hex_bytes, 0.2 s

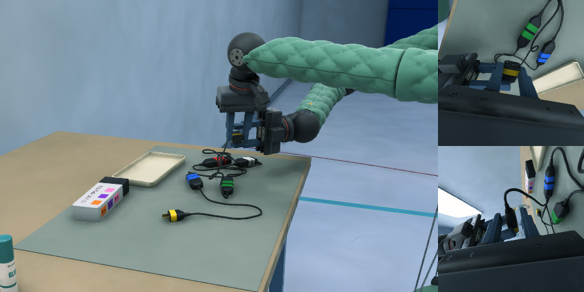R 50 340 1191, -87 0 -49, 0 100 0, 36. L 51 329 1164, -7 97 25, -97 0 -25, 29. Camera 458, 1 29 96, 100 -2 0

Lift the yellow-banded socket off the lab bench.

80880580A8007FF800FFF8038007FF8008007FFFF2
